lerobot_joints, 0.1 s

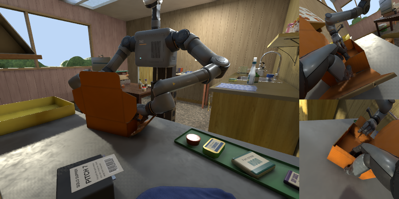R joints 25 28 -30 90 72 -83 -64, 504 -100 32, -5 -1 -100, -16 99 0, 32, tips 17 32 124, 26 76 124, 6 83 124, -15 79 121. L joints 23 55 -43 96 119 -55 -70, 452 122 43, -16 -41 -90, -17 91 -39, 0, tips 17 -34 108, 24 -52 109, 6 -45 63, -14 -43 55. Torso joints 722. Base. Camera 964 526 339, -82 -51 -27, -53 85 1
{"right_j1.pos": 25.2, "right_j2.pos": 28.1, "right_j3.pos": -30.1, "right_j4.pos": 89.8, "right_j5.pos": 71.6, "right_j6.pos": -83.5, "right_j7.pos": -64.4, "right_grip.pos": 33, "right_thumb_x.pos": 17.2, "right_thumb_y.pos": 31.6, "right_thumb_z.pos": 123.6, "right_index_x.pos": 26.2, "right_index_y.pos": 76.5, "right_index_z.pos": 124.3, "right_middle_x.pos": 5.6, "right_middle_y.pos": 82.9, "right_middle_z.pos": 124.1, "right_ring_x.pos": -15.4, "right_ring_y.pos": 78.8, "right_ring_z.pos": 120.8, "left_j1.pos": 22.8, "left_j2.pos": 55.2, "left_j3.pos": -43.1, "left_j4.pos": 96.2, "left_j5.pos": 119.5, "left_j6.pos": -54.7, "left_j7.pos": -69.6, "left_grip.pos": 0, "left_thumb_x.pos": 17.1, "left_thumb_y.pos": -34.0, "left_thumb_z.pos": 107.6, "left_index_x.pos": 24.3, "left_index_y.pos": -51.8, "left_index_z.pos": 109.2, "left_middle_x.pos": 5.6, "left_middle_y.pos": -45.0, "left_middle_z.pos": 63.1, "left_ring_x.pos": -13.6, "left_ring_y.pos": -43.1, "left_ring_z.pos": 54.9, "t1.pos": 721.8, "forward.pos": 0.0, "left.pos": 0.0, "turn_left.pos": 0.0}

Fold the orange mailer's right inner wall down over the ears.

{"right_j1.pos": 25.5, "right_j2.pos": 27.8, "right_j3.pos": -30.2, "right_j4.pos": 89.1, "right_j5.pos": 71.6, "right_j6.pos": -83.4, "right_j7.pos": -64.6, "right_grip.pos": 31, "right_thumb_x.pos": 17.2, "right_thumb_y.pos": 34.6, "right_thumb_z.pos": 122.1, "right_index_x.pos": 26.2, "right_index_y.pos": 73.5, "right_index_z.pos": 124.3, "right_middle_x.pos": 5.6, "right_middle_y.pos": 81.9, "right_middle_z.pos": 124.0, "right_ring_x.pos": -15.4, "right_ring_y.pos": 78.4, "right_ring_z.pos": 120.8, "left_j1.pos": 23.0, "left_j2.pos": 54.4, "left_j3.pos": -43.1, "left_j4.pos": 94.6, "left_j5.pos": 119.8, "left_j6.pos": -55.7, "left_j7.pos": -70.2, "left_grip.pos": 0, "left_thumb_x.pos": 18.4, "left_thumb_y.pos": -42.1, "left_thumb_z.pos": 104.7, "left_index_x.pos": 23.3, "left_index_y.pos": -42.7, "left_index_z.pos": 103.7, "left_middle_x.pos": 5.6, "left_middle_y.pos": -45.0, "left_middle_z.pos": 63.1, "left_ring_x.pos": -13.4, "left_ring_y.pos": -43.0, "left_ring_z.pos": 56.3, "t1.pos": 721.2, "forward.pos": 0.0, "left.pos": 0.0, "turn_left.pos": 0.0}
